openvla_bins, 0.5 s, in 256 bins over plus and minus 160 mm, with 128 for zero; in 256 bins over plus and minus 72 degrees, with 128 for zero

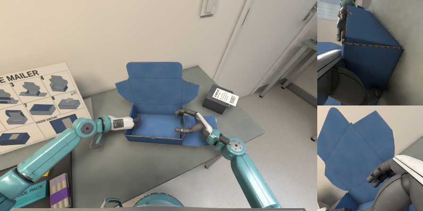R 80 64 552, -99 0 12, 7 -82 57, 61, tips 15 9 124, 21 84 125, 4 85 125. L -126 79 647, 18 -1 98, -98 11 18, 5, tips 17 -38 123, 21 -57 124, 5 -60 124. Base. Head 0 52. Camera 581, 0 -62 -79

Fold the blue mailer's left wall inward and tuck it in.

128 128 128 128 128 128 161 128 128 128 128 128 128 128 128 128 128 128 128 128 128 128 0 128 128 128 128 128 128 128 128 128 128 128 128 128 128
